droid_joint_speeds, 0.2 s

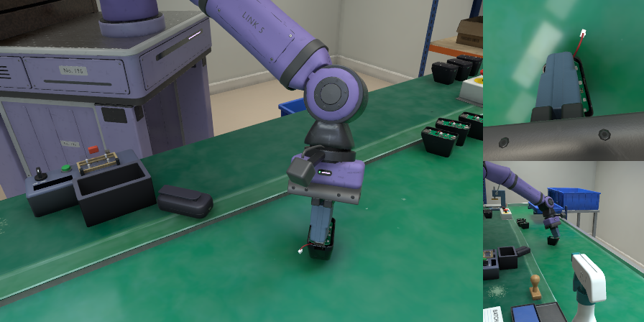R joints 52 83 32 46 -68 53 -94, 854 -687 51, -3 -41 -91, -100 9 -1, 0. Camera 878 -1100 413, -26 82 -51, 96 28 -5

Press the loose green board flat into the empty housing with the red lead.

[-0.05, 0.02, -0.06, -0.08, 0.04, 0.10, 0.26, 1.00]
